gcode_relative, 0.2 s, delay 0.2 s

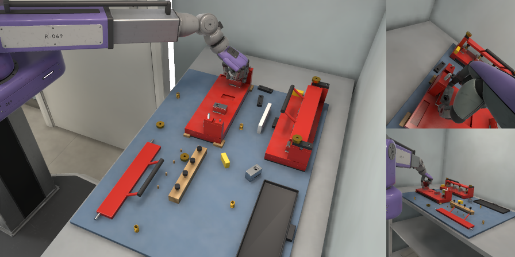R 604 518 71, 0 9 -100, 100 7 0, 22, tips 15 17 122, 16 75 123, 7 33 70, -8 29 64, -17 31 56. Base. Camera 941 -473 820, -33 64 -69, 89 46 0

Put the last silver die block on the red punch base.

G91 G1 X0.3 Y-0.8 Z3.9 A0.0 B0.0 C0.0 S33.9
M100 (index) 0.1 1.3 0.0
M100 (middle) -0.6 1.5 5.9
M100 (ring) -1.0 0.9 5.7
M100 (little) -0.2 0.4 3.8
